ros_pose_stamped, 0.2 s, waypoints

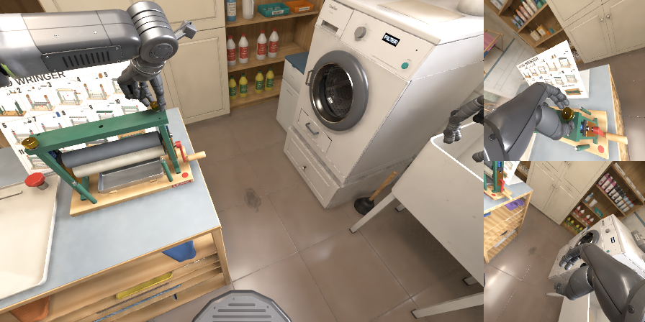R 336 -398 1162, 0 0 -100, 94 34 0, 33, tips 15 23 125, 24 70 126, 6 71 126, -10 40 66, -21 39 60. L 552 227 1093, 0 0 -100, -58 -82 0, 32, tips 15 -23 124, 23 -70 125, 6 -70 125, -10 -41 66, -21 -39 59. Base. Head 0 50. Camera 72 -2 1439, 64 0 -77, 0 -100 0
right_pose: {position: {x: 0.3359, y: -0.3978, z: 1.1617}, orientation: {x: -0.573, y: -0.819, z: 0.000, w: 0.001}}
right_gripper: {position: 0.0327}
right_thumb: {thumb_x: 0.0151, thumb_y: 0.0229, thumb_z: 0.1247}
right_index: {index_x: 0.0241, index_y: 0.0704, index_z: 0.1256}
right_middle: {middle_x: 0.0063, middle_y: 0.0708, middle_z: 0.1257}
right_ring: {ring_x: -0.0101, ring_y: 0.0403, ring_z: 0.0662}
right_little: {little_x: -0.0212, little_y: 0.0390, little_z: 0.0596}
left_pose: {position: {x: 0.5521, y: 0.2270, z: 1.0932}, orientation: {x: 0.953, y: -0.303, z: 0.000, w: 0.001}}
left_gripper: {position: 0.0324}
left_thumb: {thumb_x: 0.0152, thumb_y: -0.0230, thumb_z: 0.1239}
left_index: {index_x: 0.0234, index_y: -0.0704, index_z: 0.1250}
left_middle: {middle_x: 0.0061, middle_y: -0.0704, middle_z: 0.1248}
left_ring: {ring_x: -0.0096, ring_y: -0.0406, ring_z: 0.0663}
left_little: {little_x: -0.0212, little_y: -0.0392, little_z: 0.0595}
base: {forward: 0.0000, left: 0.0000, turn_left: 0.000}
head: {pan: -0.001, tilt: 0.873}

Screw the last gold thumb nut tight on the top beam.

right_pose: {position: {x: 0.3357, y: -0.3978, z: 1.1617}, orientation: {x: -0.571, y: -0.821, z: 0.000, w: -0.005}}
right_gripper: {position: 0.0331}
right_thumb: {thumb_x: 0.0152, thumb_y: 0.0220, thumb_z: 0.1247}
right_middle: {middle_x: 0.0072, middle_y: 0.0706, middle_z: 0.1257}
right_ring: {ring_x: -0.0102, ring_y: 0.0403, ring_z: 0.0659}
right_little: {little_x: -0.0215, little_y: 0.0399, little_z: 0.0582}
left_pose: {position: {x: 0.5515, y: 0.2261, z: 1.0940}, orientation: {x: 0.953, y: -0.303, z: -0.001, w: 0.001}}
left_gripper: {position: 0.0246}
left_thumb: {thumb_x: 0.0152, thumb_y: -0.0270, thumb_z: 0.1239}
left_index: {index_x: 0.0234, index_y: -0.0664, index_z: 0.1250}
left_middle: {middle_x: 0.0061, middle_y: -0.0664, middle_z: 0.1248}
left_little: {little_x: -0.0210, little_y: -0.0393, little_z: 0.0587}
base: {forward: 0.0001, left: -0.0001, turn_left: -0.001}
head: {pan: 0.004, tilt: 0.863}
